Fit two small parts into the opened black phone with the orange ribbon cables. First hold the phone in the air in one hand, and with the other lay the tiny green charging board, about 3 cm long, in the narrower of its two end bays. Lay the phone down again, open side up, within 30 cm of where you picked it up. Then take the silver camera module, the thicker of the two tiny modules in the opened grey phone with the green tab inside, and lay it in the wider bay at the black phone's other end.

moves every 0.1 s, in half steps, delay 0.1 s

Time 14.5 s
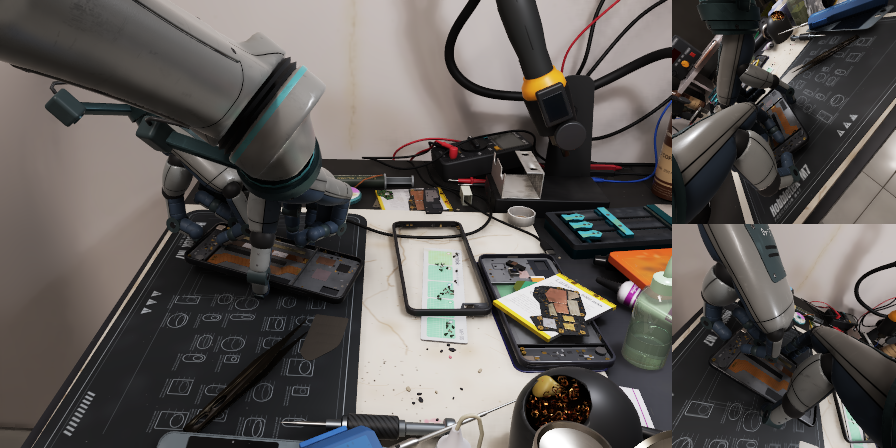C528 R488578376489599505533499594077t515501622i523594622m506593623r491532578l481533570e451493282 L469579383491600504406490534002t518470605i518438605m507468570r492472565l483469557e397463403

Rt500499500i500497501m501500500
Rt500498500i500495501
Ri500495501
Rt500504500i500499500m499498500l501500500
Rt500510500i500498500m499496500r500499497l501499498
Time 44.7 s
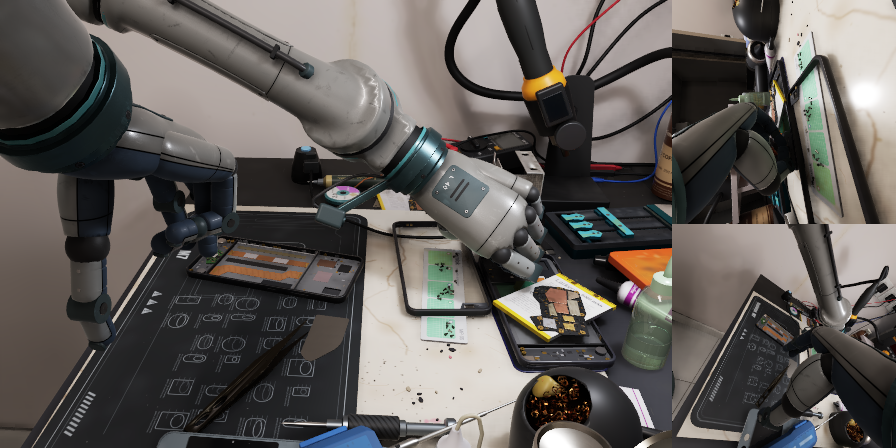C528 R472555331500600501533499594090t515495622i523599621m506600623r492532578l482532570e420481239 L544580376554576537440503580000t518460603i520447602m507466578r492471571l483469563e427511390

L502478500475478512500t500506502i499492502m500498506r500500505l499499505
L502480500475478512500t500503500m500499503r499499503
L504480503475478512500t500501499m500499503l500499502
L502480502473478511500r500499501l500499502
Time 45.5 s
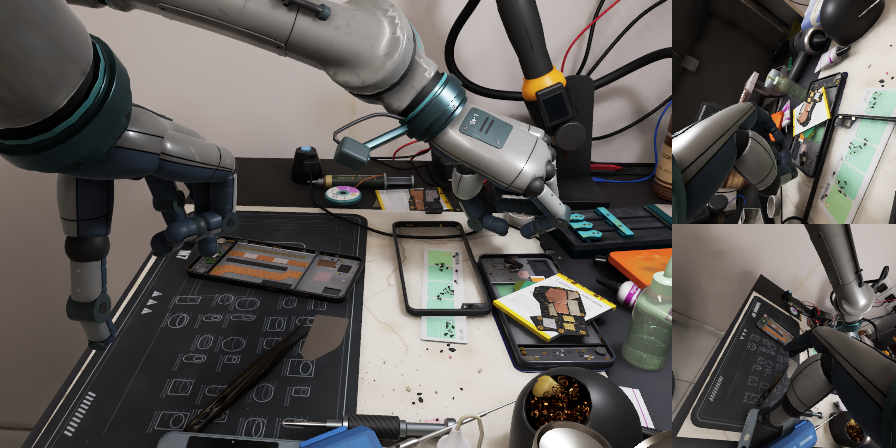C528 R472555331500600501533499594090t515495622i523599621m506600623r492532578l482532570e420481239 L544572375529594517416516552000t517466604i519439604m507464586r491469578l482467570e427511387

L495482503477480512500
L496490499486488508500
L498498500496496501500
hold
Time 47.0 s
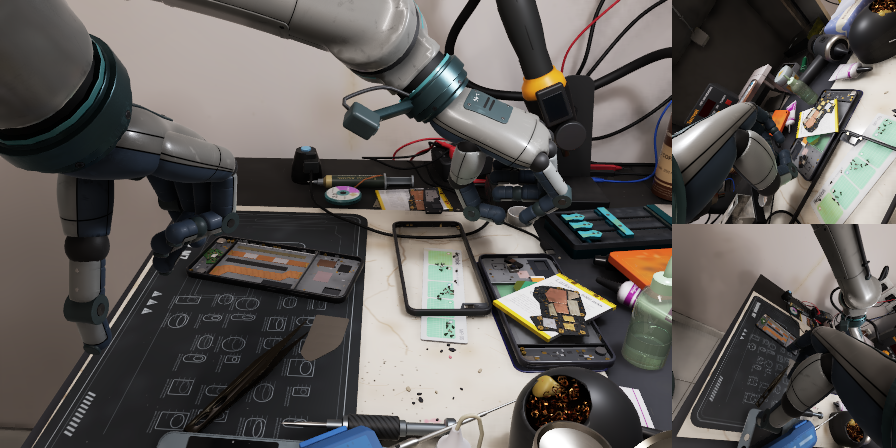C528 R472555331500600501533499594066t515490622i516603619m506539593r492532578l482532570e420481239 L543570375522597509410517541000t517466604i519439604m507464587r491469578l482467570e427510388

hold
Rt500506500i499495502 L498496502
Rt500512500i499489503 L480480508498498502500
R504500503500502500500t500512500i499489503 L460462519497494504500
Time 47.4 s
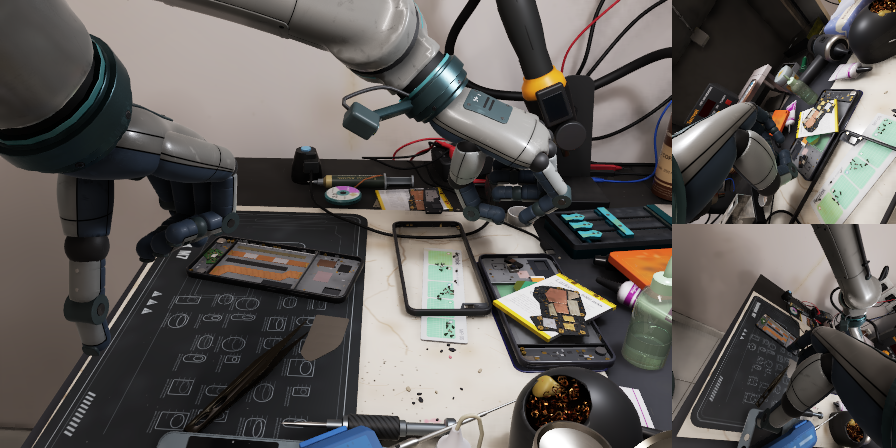C528 R472555331500600501533499594060t515494622i516600620m506537587r492532578l482532570e420481239 L542569375522597509410517541000t517466604i519439604m507464587r491469578l482467570e426505389

R522502512500512500500t500509498i500490498 L437450533497492507500
R544504525500522500500t500510491i500488488 L421450540496490509500
R560508536502530502500t500511487i501488484 L413460550494490509500
R568508539502534502500t501511487i502490487 L408474556494490509500
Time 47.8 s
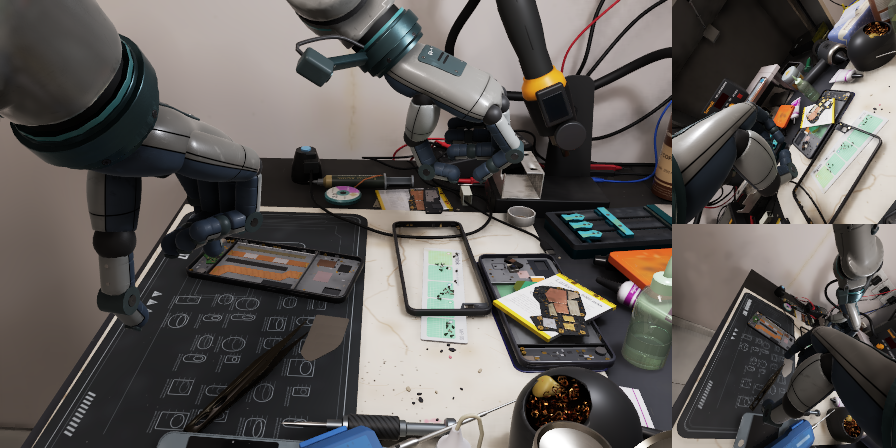C528 R479555335499600502544499590036t515509617i515583615m506537587r492532578l482532570e424475249 L527559383517598508407514534000t517466604i519439604m507464587r491469578l482467570e415481394

R570508540502534500500t502511490i502490494 L407484558496490511500
R572508540502534500500t501511494i501490498 L407490558496490511500l500500501
R572508540502534500500t501512497i501487499 L409494560494490511500
R572508540502536500500t500511499i501490499 L409494562494490511500
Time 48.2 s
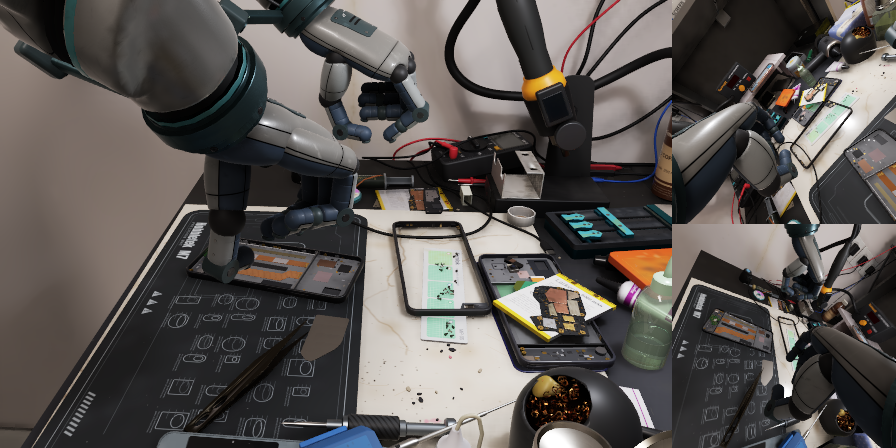C528 R494557343498600503565499576016t517523605i517570606m506536587r492532578l482532570e430469268 L507555395511599505404509527000t517466604i519439604m507464587r491469578l482467570e401467402

R572508540502536500500t501509499i501495499 L408494566496490511500
R572508540502536500500t500499500m500500499 L406494565496490511500
R572510538502536500500t500498499i501496498m500499497r500499497l501500498 L409494562496490509500
R572512540502536500500t500499500i500499500m499500500r500500499l500500501 L413494561496490509500
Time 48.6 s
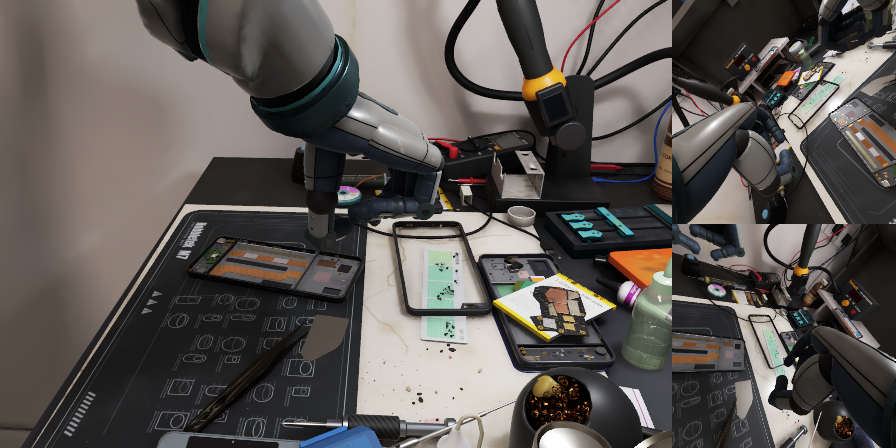C528 R510559352497600505583499556005t518530604i518563604m507536587r492532578l482532570e435469289 L486553408504600501402504519000t517466604i519439604m507464587r491469578l482468570e386459410

R570516540502536500500t500503500m500500501l500500501 L425496553e444482518
R570520538502536500500t500504501r500500501 L439498543
R570524536502534500500t500501499i500498499e522554577 L467500524
R568528538502534500500t501502498i501495498m500499497r500499497l501500498e525566570 L490500508
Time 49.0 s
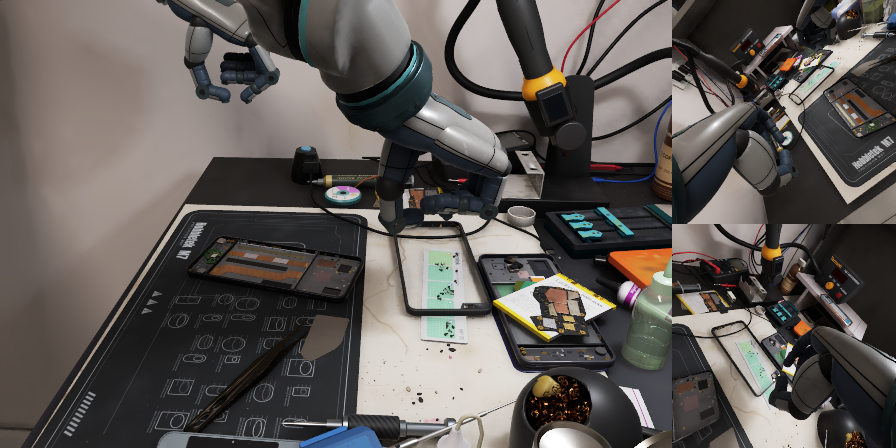C528 R525562361498600507595500532002t517533604i518562604m506536587r492532578l482532570e440479308 L471552418501600500401501515000t517466604i519439604m507464587r491469578l482468570e376457414

R569532536500530500500t500501500i500499500m499500500r500500499l501500500
R565532535500524500500i500502501m500500501l500500501
R551528530r500500501
R539522522500504498500 L500500502
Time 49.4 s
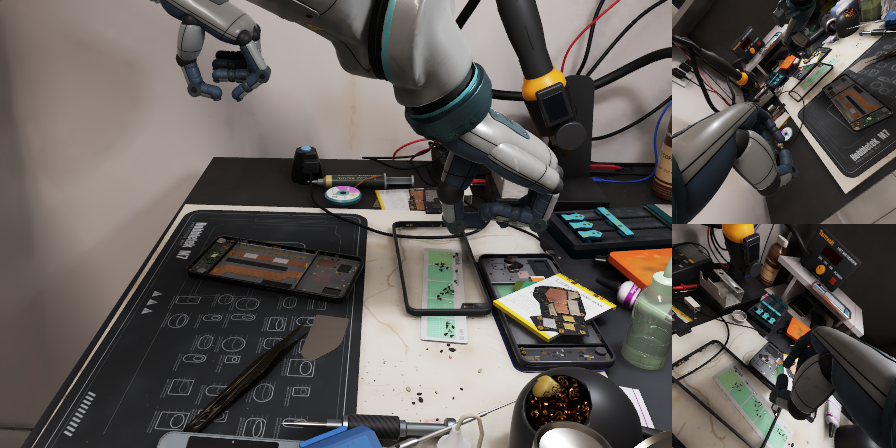C528 R539569369498600508599501513000t518534604i519561604m506536587r492531578l482532570e446497318 L470552418500600500401500515000t517466604i519439604m507464587r491469578l482468570e376456414

R523512508
hold
hold
hold
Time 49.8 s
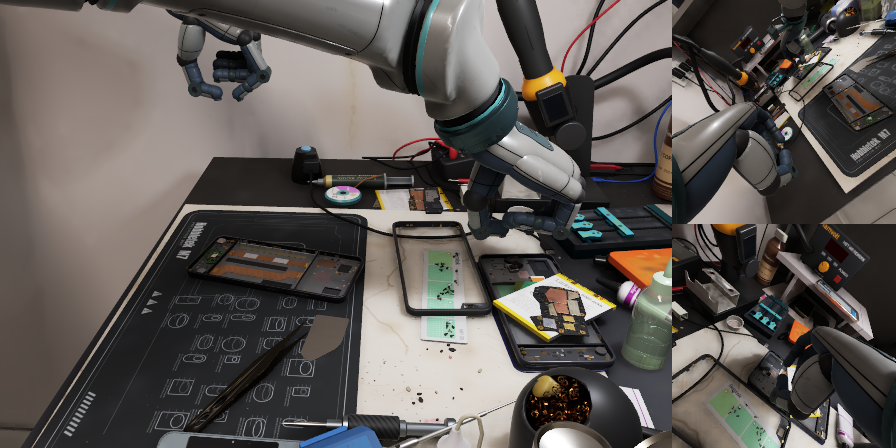C528 R543571371499600508599500512000t518534604i519561604m507536587r492531578l482532570e447503320 L470552418500600500401500515000t517466604i519439604m507464587r491469578l482468570e376456414

R505522505502500500500
R508542512504500503500
R506546509
R505534505502500502500
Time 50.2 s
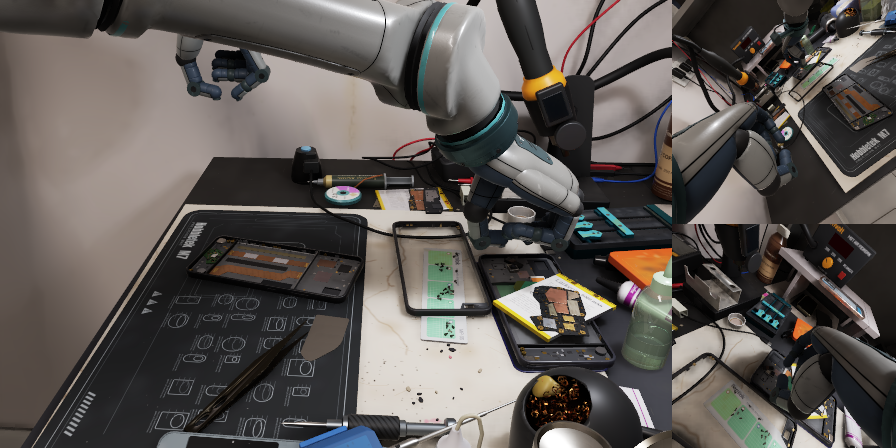C528 R544577373497599510599501512000t518534604i519561604m507536587r492531578l482532570e448511320 L470552418500600500401500515000t517466604i519439604m507464587r491469578l482468570e376456414

R502518502
hold
hold
hold
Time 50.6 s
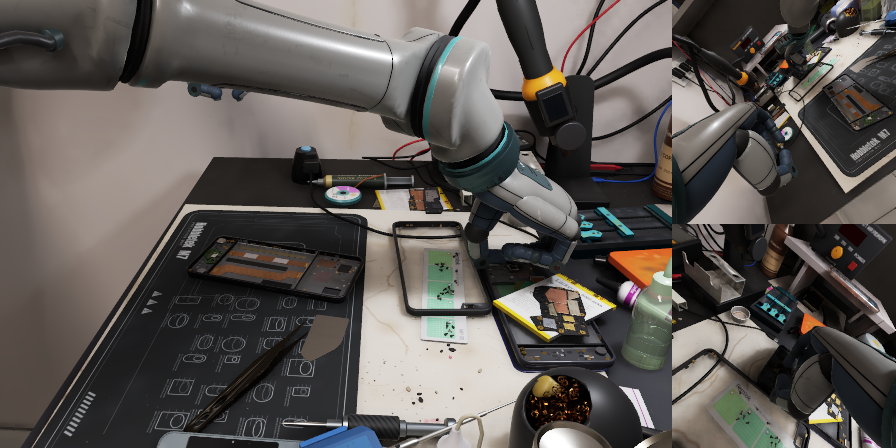C528 R544580373497599510599502512000t518534604i519561604m507536587r492531578l482532570e448514321 L470552418500600500401500516000t517466604i519439604m507464587r491469578l482468570e376456414

R500502500
R500504500
R500506500
R500504500
R500504500
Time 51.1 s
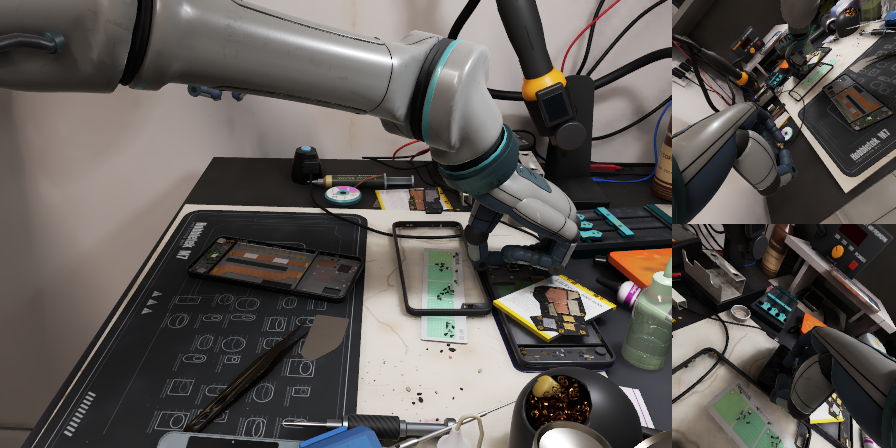C528 R544581373497599510599502512000t518534604i519561604m507536587r492531578l482532570e449515321 L470552418500600500401500515000t517466604i519439604m507464587r491469578l482468570e376456414

R500504500
hold
hold
Ri499501500
R500502500
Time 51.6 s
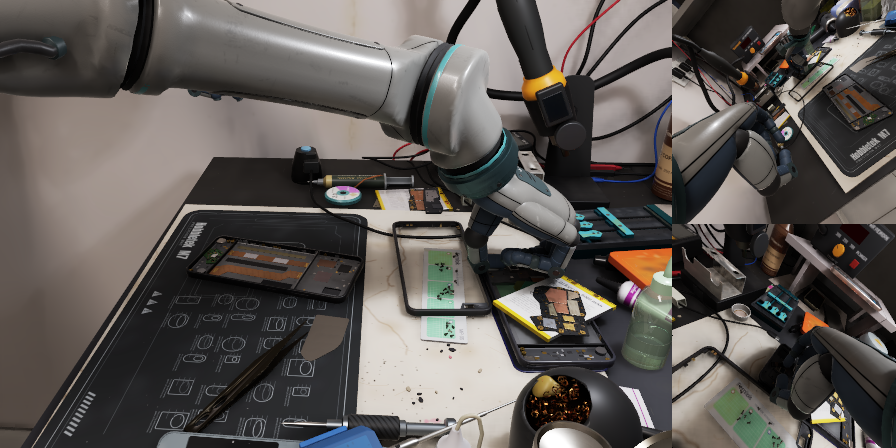C528 R544582373497599510599502512000t518534604i519561604m507536587r492531578l482532570e449515321 L470552418500600500401500515000t517466604i519439604m507464587r491469578l482468570e376456414

hold
hold
R500504500
hold
Ri499501501
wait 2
Rt500505500i500496500
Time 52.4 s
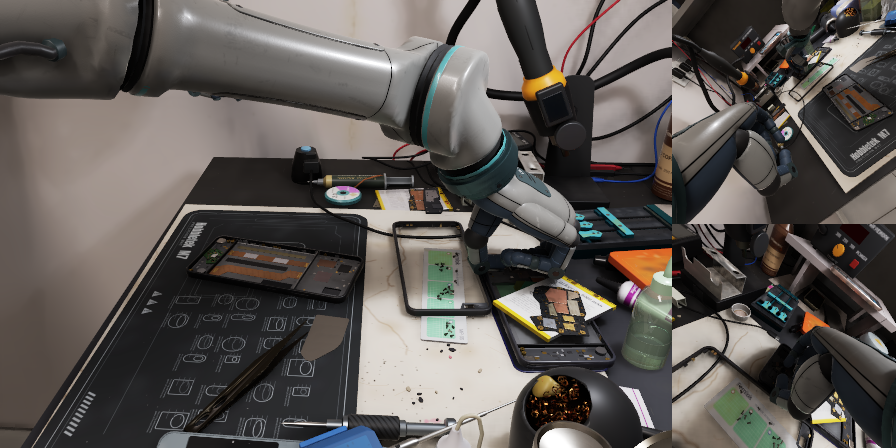C528 R544582373497599511599502512000t518534604i518562604m507536587r492531578l482532570e449515321 L470552418500600500401500515000t517466604i519439604m507464587r491469578l482468570e376456414

hold
Ri501496500
Rt500502500i501496500
Ri501496500
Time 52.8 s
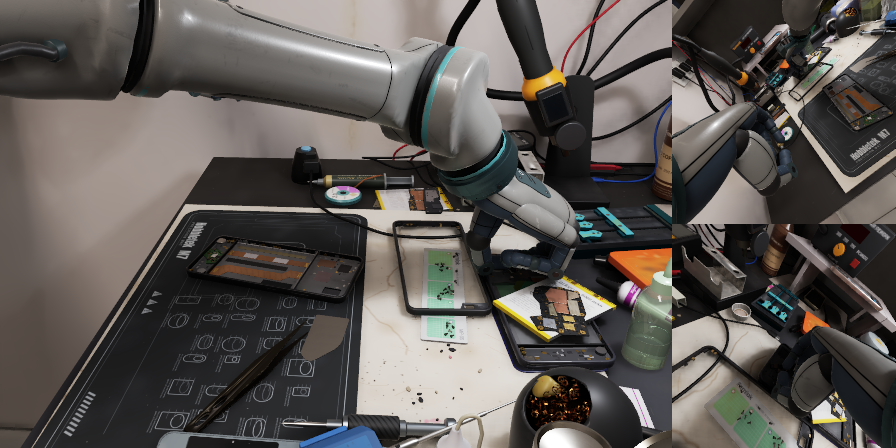C528 R544582373497599510599502512000t518538604i520556603m507536587r492531578l482532570e449515321 L470552418500600500401500515000t517466604i519439604m507464587r491469578l482468570e376456414

Rt500498499i500499500
Rt501502497i500498498m500499497r500499497l501500498
Rt501503497m500498496r500499496l502499496
Rt500506497i500497498m500498496r500499496
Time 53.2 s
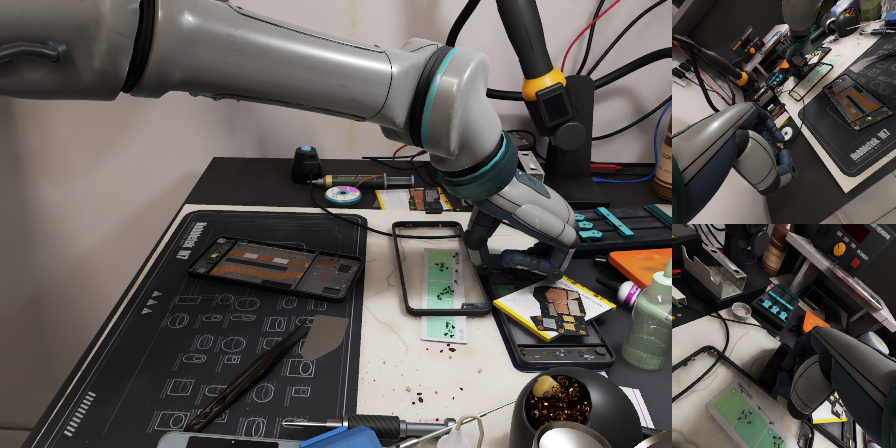C528 R544582373497599510599502512000t518537604i520555603m507535585r492531576l482532568e449515321 L470552418500600500401500515000t517466604i519439604m507464587r491469578l482468570e376456414

R500502500t500505498m500498496r500499496l502499496
Rm500498496r500499496l501499496
Rm500498496r500499496l501499496
Rm500499496r500499496l501500497
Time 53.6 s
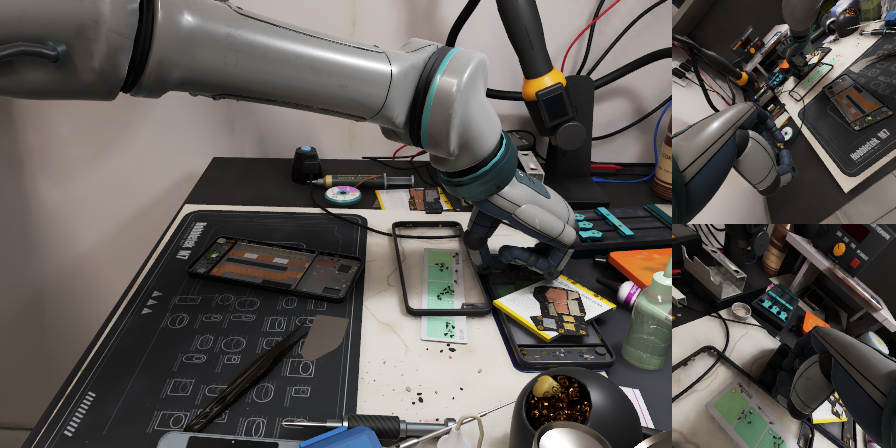C528 R544582373497599510599502512000t518538604i519555603m507532579r492529571l483530563e449515321 L470552418500600500401500515000t517466604i519439604m507464587r491469578l482468570e376456414

R500504500m500499496r500499496
hold
Rm500500497r500500496l500501499
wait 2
R500500500m500501498r500500497l501500499
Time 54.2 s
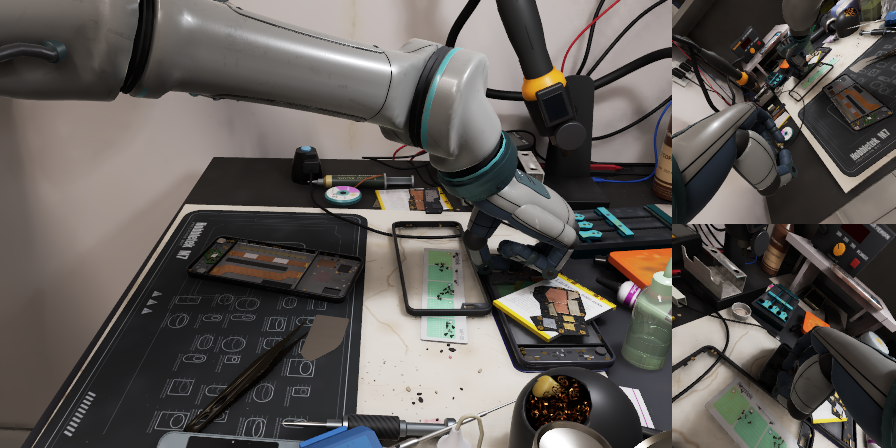C528 R544582373497599510599502512000t518538604i519555603m507532575r492529567l483531560e449515321 L470552418500600500401500515000t517466604i519439604m507464587r491469578l482468570e376456414

Re505502493
hold
Re507504487
Re507506483
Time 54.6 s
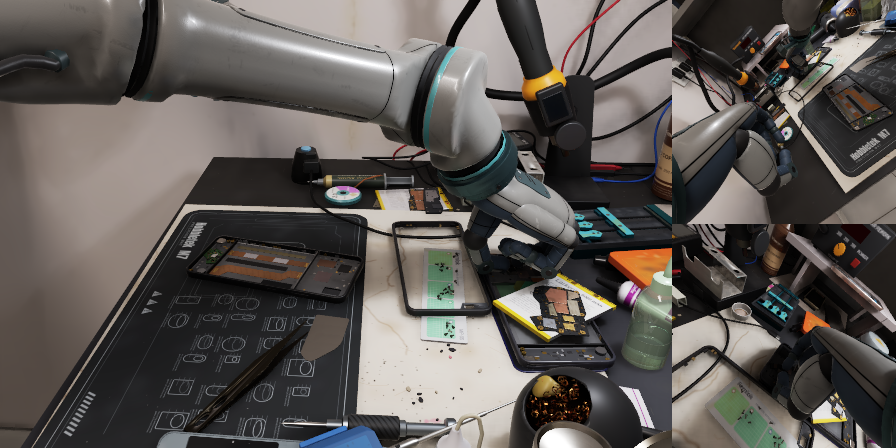C528 R544582373497599510599502512000t518538604i519555603m507533573r492529566l483531558e449516319 L470552418500600500401500515000t517466604i519439604m507464587r491469578l482468570e376456414

hold
Re506508489
R500498502
R500492500
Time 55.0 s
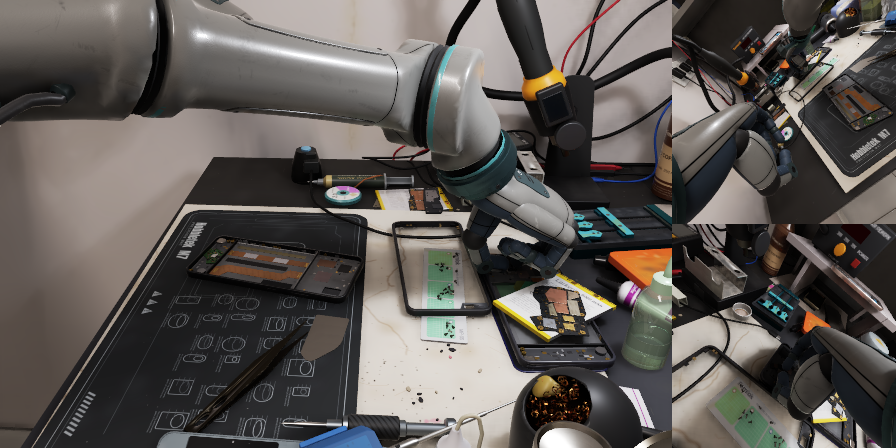C528 R544582373497599510599502512000t518538605i519555603m507533573r492529566l483531558e451517317 L470552418500600500401500515000t517466604i519439604m507464587r491469578l482468570e376456414

R500486500
R500478500
R492470500
R480464498e501444474
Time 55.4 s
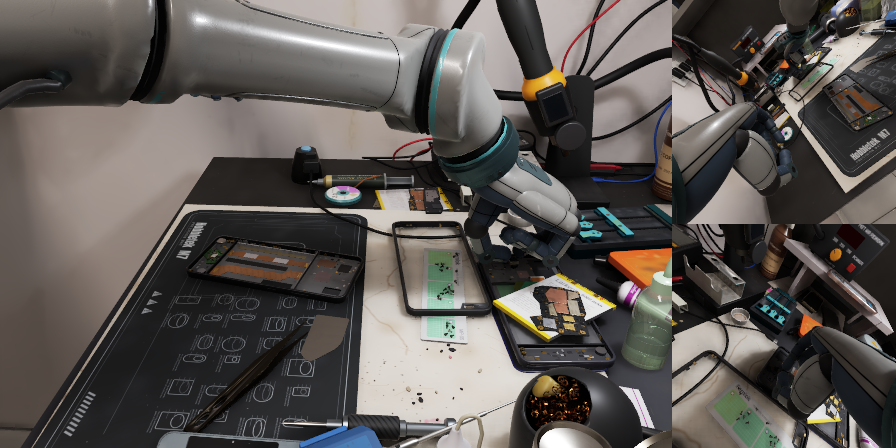C528 R544578373497599510599502512000t518538605i519555603m507533573r492529566l483531558e451513315 L470553418500600500401500516000t517466604i519439604m507464587r491469578l482468570e376456414

R456468498t500505496i500497499r499501498e497420465
R427476498500500502500
R409486495
R402496491499500504500
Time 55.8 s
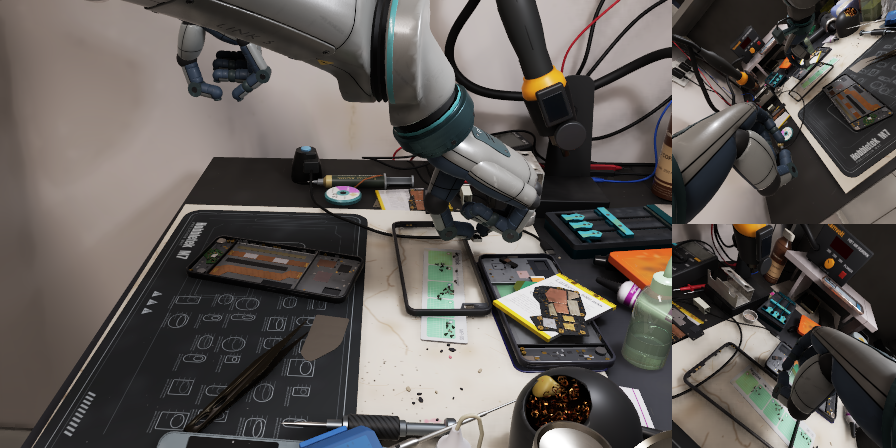C528 R529572373497599511599502512000t517538604i519555603m507533573r492529566l483531558e447492309 L470552418500600500401500515000t517466604i519439604m507464587r491469578l482468570e376457414

R400504493t501504498i501495497l500500501e460422494
R400508493497500506500
R408516492
R423526495499500504500
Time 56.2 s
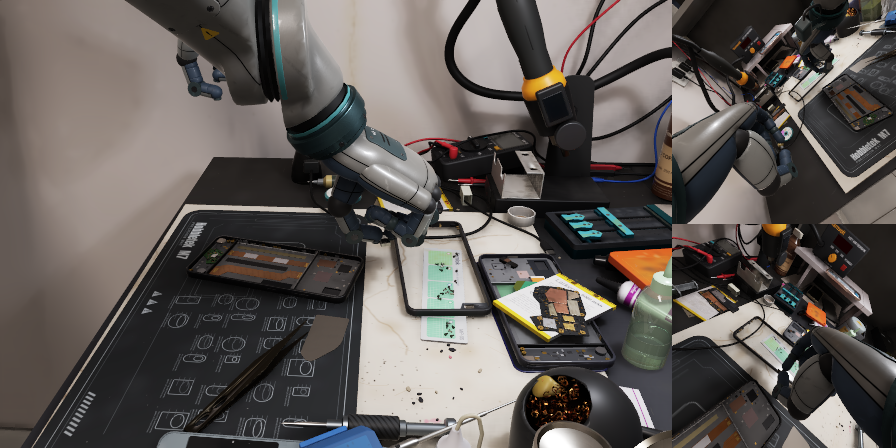C528 R508574371495599510599504512000t518538605i520554602m507533573r492529565l483531558e437477310 L470552418500600500401500516000t517466604i519439604m507464587r491469578l482468570e376456414

R448534496e480488519 L500500500
R474536497t500505496i500498499e498504512
R490526500e502508509
Re501504504
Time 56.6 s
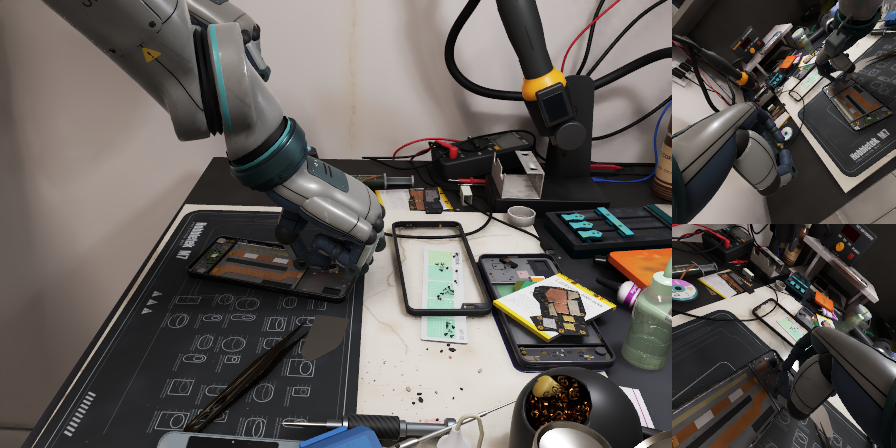C528 R501580371494599510599505512000t518538604i520554602m507533573r492529565l482531558e434475314 L470552418500600500401500516000t517466604i519439604m507464587r491469578l482468570e376456414

hold
hold
hold
R500504500500500502500
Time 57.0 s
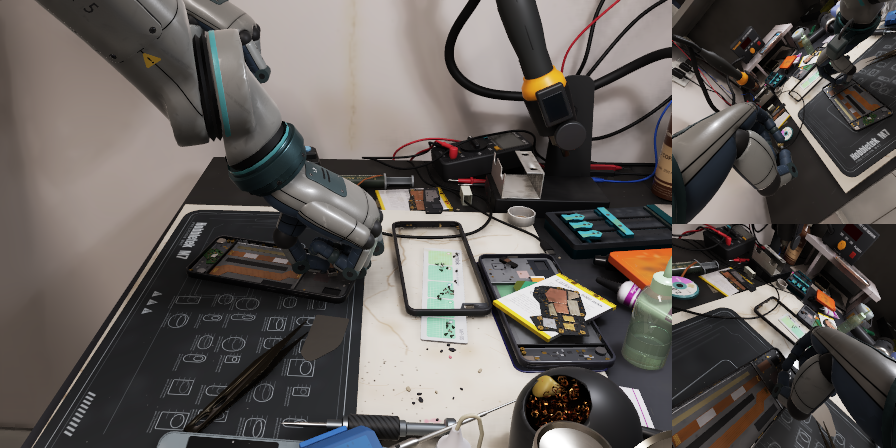C528 R501580371493599510599505512000t518538604i519555603m507533573r492529565l482531558e434476314 L470552418500600500401500516000t517466604i519439604m507464587r491469578l482468570e376456414

R498506502
R496506501
R498506502
R500506500
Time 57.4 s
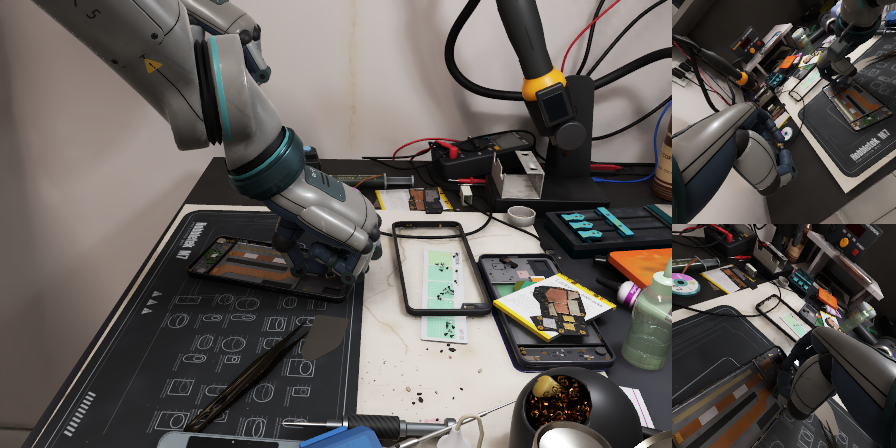C528 R500582371493599510599506512000t518538604i519555603m507533573r492529565l482531558e434476315 L470552418500600500401500515000t517466604i519439604m507464587r491469578l482468570e376456414

R500506500
R500500500
hold
hold
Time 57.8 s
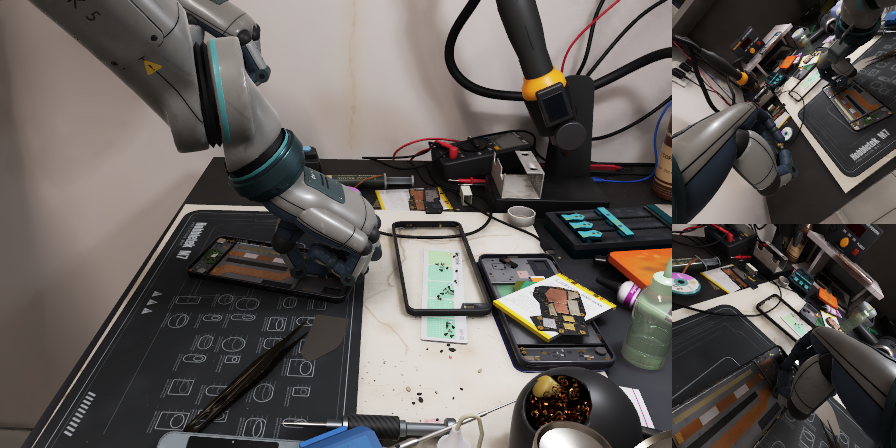C528 R500582371493599510599506512000t518538604i519555603m507533573r492529565l482531558e434476315 L470552418500600500401500515000t517466604i519439604m507464587r491469578l482468570e376456414

hold
hold
hold
Rt500503498i500498499r500500499
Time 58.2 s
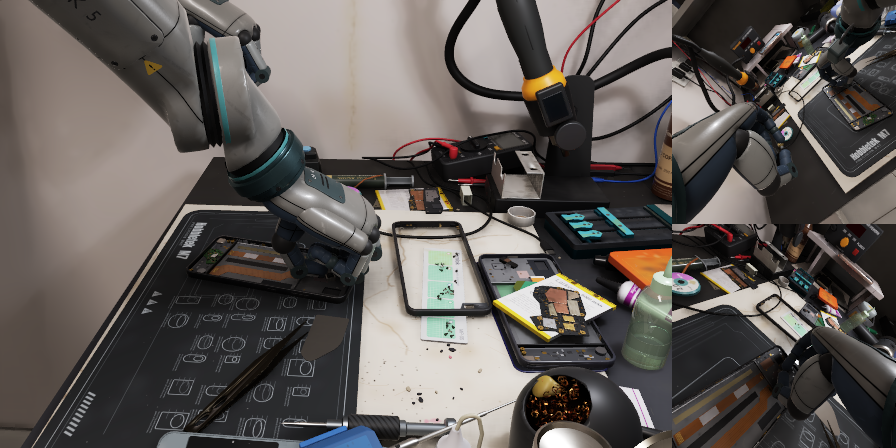C528 R500582371493599510599506512000t518538604i519555603m507533573r492529565l482531558e434476315 L470552418500600500401500515000t517466604i519439604m507464587r491469578l482468570e376456414

Rt500501500i500499500
Rt500499500i500501500r499500500l499500500
Rt500496501i499503501r499500500l500500499
Rt500494500i499507501m500500501r500500501l500500501
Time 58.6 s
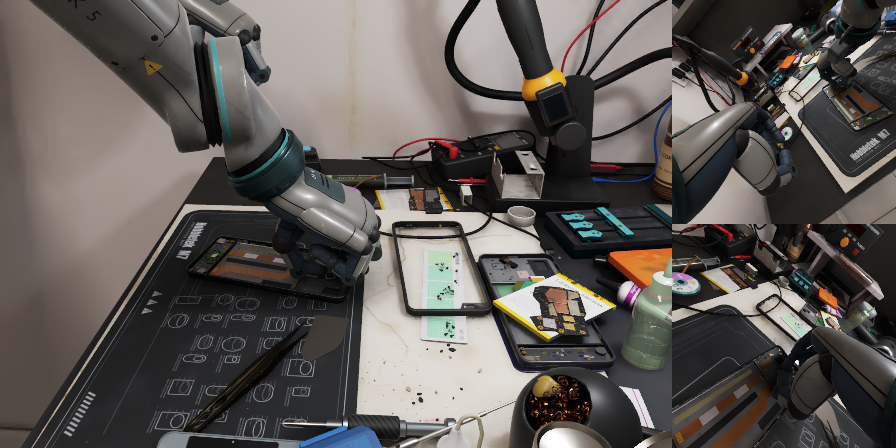C528 R500582371493599510599506512000t517536604i519556603m507533573r491529566l482531558e434476315 L470552418500600500401500515000t517466604i519439604m507464587r491469578l482468570e376456414

Rt500497500i499507502m500501507r500500505l501500502
Ri499505501m500502506r500500506l501500506
Rm500502506r500500506l500501509
R500494500m499502505r500502507l500501508
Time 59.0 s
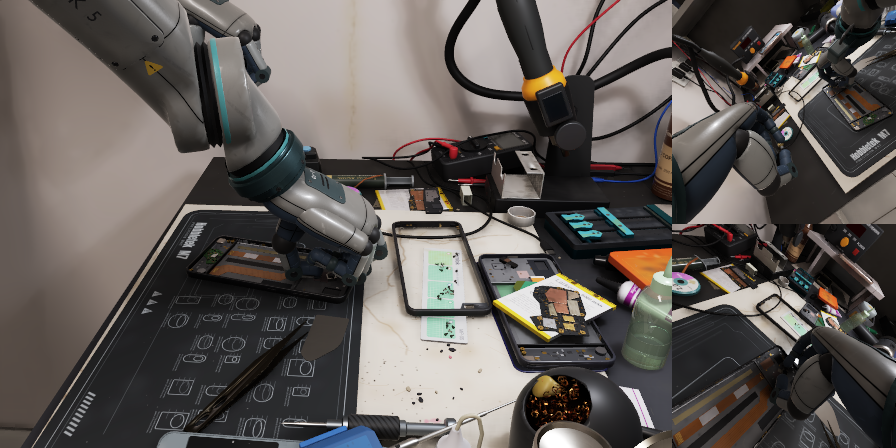C528 R500582371493599510599506512000t518534604i518563605m507535579r491529572l482530563e434476315 L470552418500600500401500515000t517466604i519439604m507464587r491469578l482468570e376456414

R500476498i500499500m499501503
R497454493498500500500i500499500m500501503r500501503l501501503
R491432482494498497500m500501503l500501502
R488422467491498494500t500496500i500504500r500500501l500501502
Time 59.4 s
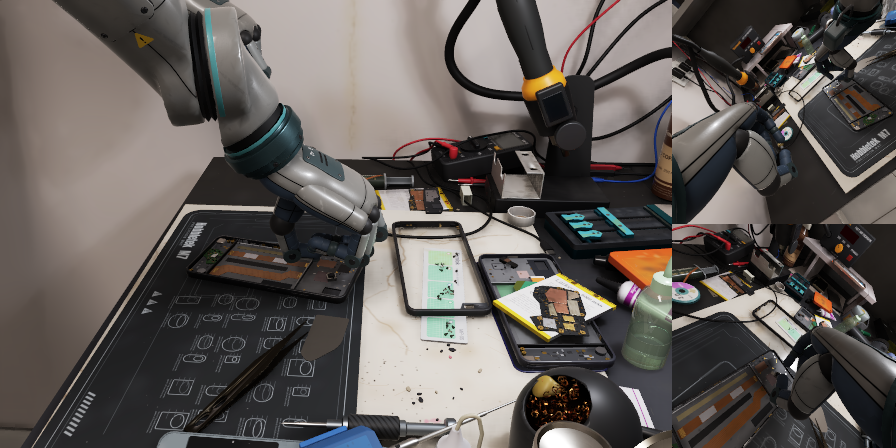C528 R499572369494600508599505512000t518534604i518562605m507536584r492531577l482532569e432471310 L470553418500600500401500516000t517466604i519439604m507464587r491469578l482468570e376456414

R481424452491500494500m500501502l500501502e460450452
R475434440491500494500t500493500i499506501m500500502e457452447
R476450443491500494500t500494501i499505501e460462454
R483464452493500497500t500496500e468472463
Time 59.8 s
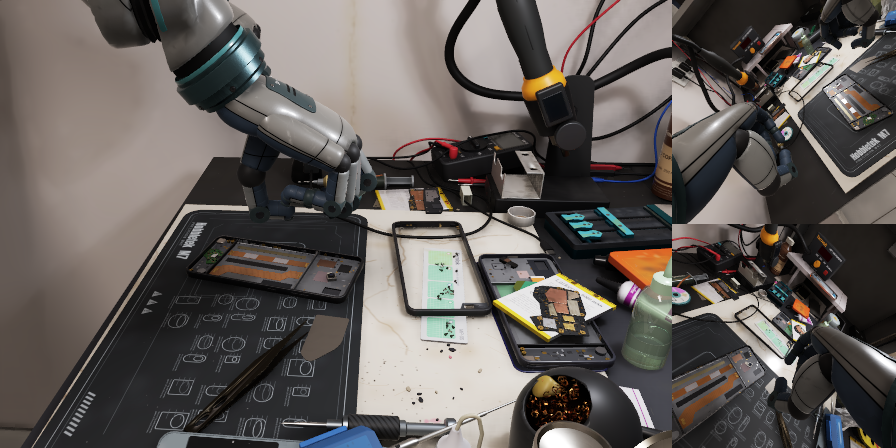C528 R495558357499600501599501512011t518527604i518568605m506536586r492531578l482532570e422461300 L470552418500600500401500516000t517466604i519439604m507464587r491469578l482468570e376456414

R491482474
hold
hold
hold
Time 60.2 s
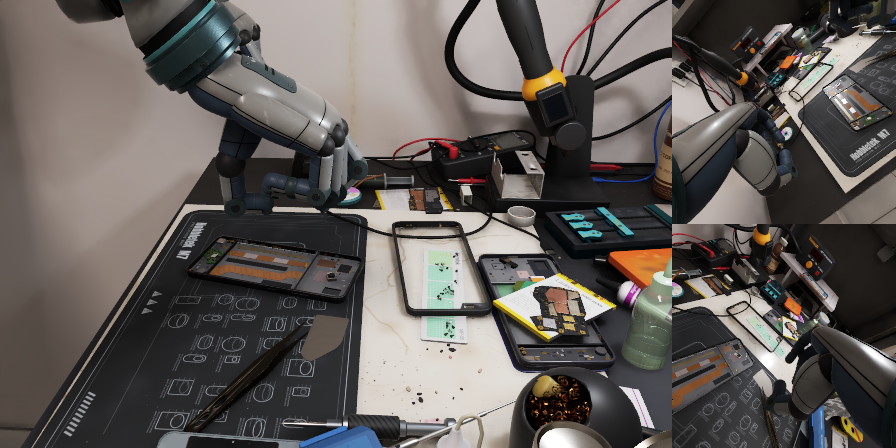C528 R494555354499600500599501512013t518525604i517570606m506536587r492531578l482532570e420459297 L470552418500600500401500515000t517466604i519439604m507464587r491469578l482468570e376456414

hold
hold
hold
hold
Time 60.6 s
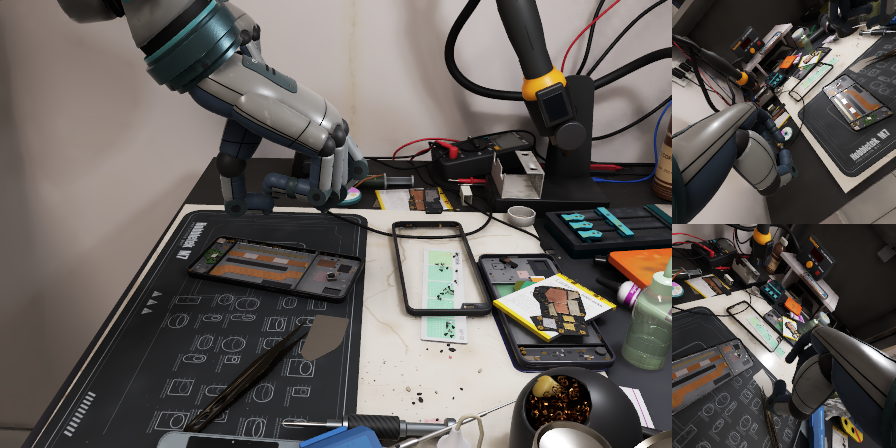C528 R493555354499600500599501512013t518525604i517570606m506536587r492531578l482532570e420459297 L470552418500600500401500515000t517466604i519439604m507464587r491469578l482468570e376456414

hold
hold
hold
hold
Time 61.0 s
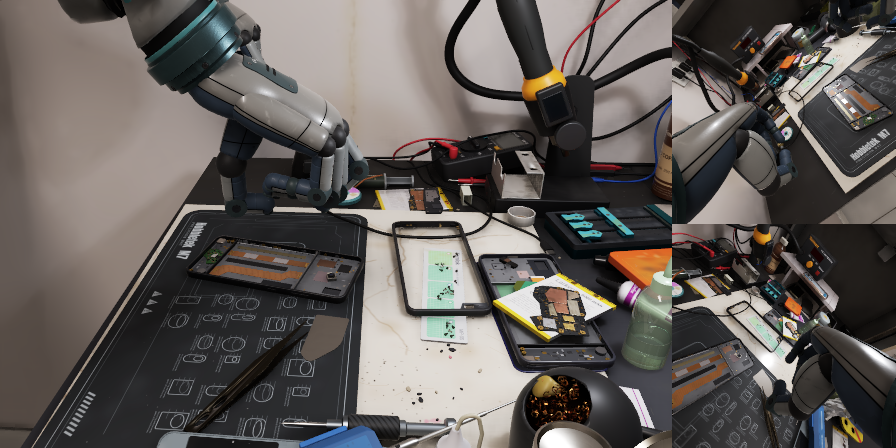C528 R494555354499600500599501512013t518525604i517570606m506536587r492531578l482532570e420459297 L470552418500600500401500515000t517466604i519439604m507464587r491469578l482468570e376456414

done
